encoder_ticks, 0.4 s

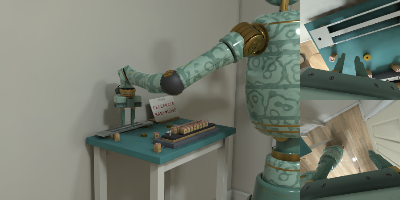R joints 41 88 -9 115 161 -150 89, 339 -460 341, 0 0 -100, 0 -100 0, 110. L joints 39 51 -26 77 94 -115 -155, 482 476 65, 0 0 -100, -31 -95 0, 30. Torso joints 348. Base. Camera -804 1376 438, 77 -61 -17, -62 -78 1
2517,3048,1940,3355,3885,338,3066,110,2492,2633,1751,2919,3121,738,282,30,348,0,0,2048

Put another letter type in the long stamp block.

2488,3061,1957,3351,3859,375,3026,110,2493,2633,1749,2924,3122,734,289,30,348,-11,52,2049
